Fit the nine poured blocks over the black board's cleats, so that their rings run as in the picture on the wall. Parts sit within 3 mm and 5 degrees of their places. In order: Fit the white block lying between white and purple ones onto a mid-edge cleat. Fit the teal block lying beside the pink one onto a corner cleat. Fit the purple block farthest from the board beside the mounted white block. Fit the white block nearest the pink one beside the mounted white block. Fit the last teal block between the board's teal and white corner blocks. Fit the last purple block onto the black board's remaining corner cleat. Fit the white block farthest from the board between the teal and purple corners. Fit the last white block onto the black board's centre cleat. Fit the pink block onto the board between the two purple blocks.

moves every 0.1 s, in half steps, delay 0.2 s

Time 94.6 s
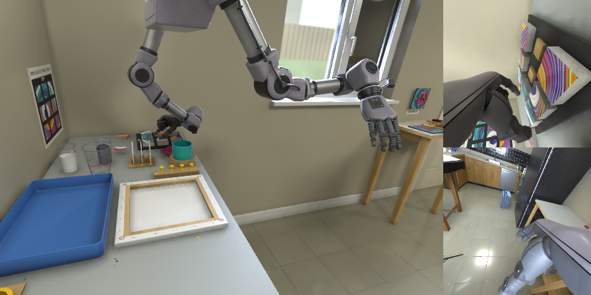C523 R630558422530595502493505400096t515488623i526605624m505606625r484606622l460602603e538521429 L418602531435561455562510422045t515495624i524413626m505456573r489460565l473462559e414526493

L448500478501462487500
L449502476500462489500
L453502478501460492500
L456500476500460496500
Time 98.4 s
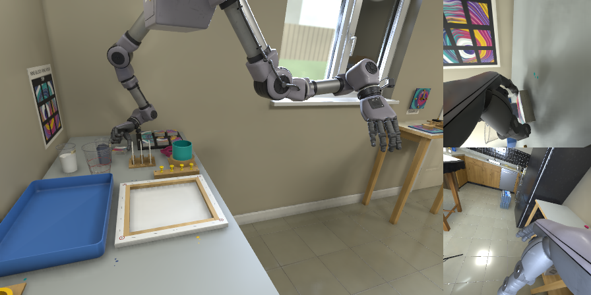C523 R630558422530595502493505400096t515488623i526605624m505606625r484606622l460602603e538521429 L382615507524561425592510538036t515489624i524419626m505457574r489460566l473462559e387511522

L500498500t501486499i499513498
L500492500t502485498i499514498m500500497r500500497
L502484501500504500500t502485498i499515498m500500497r500500497l500500498
L503476503500508500500m500500497l500500498
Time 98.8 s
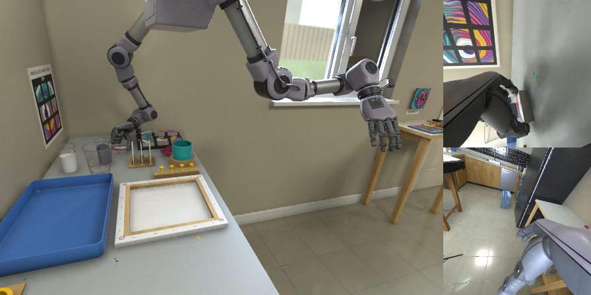C523 R630558422530595502493505400096t515488623i526605624m505606625r484606622l460602603e538521429 L382615507524561425592510538034t514487624i523420625m505457571r489460563l473462557e386510522

L507474509500514500500m500500497r500500497l500500498
L512476513497522501500m500500497r500499497l500499498
L517478517498530499500
L520482516498536499500m500500497r500499498l500499498
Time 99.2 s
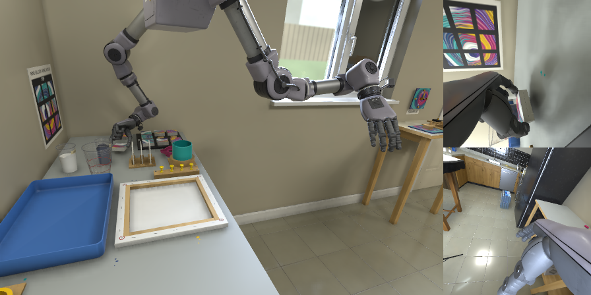C523 R630558422530595502493505400096t515488623i526605624m505606625r484606622l460602603e538521429 L383610509516561423595511529034t514487624i523420625m505456567r489460559l473462554e384507522

L519484518499538497500
L521488519499538497500
L520490521501540498500m500499498r500499499l500499499
L521490519501540498500
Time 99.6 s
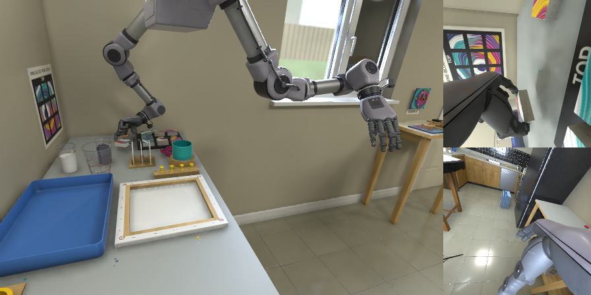C523 R630558422530595502493505400096t515488623i526605624m505606625r484606622l460602603e538521429 L386606513494561421600509500034t514487624i523420625m505456564r488459557l473461552e385509517

L523492519501540498500
L522492521503538499500
L524494522503540497500
L523494519503540497500
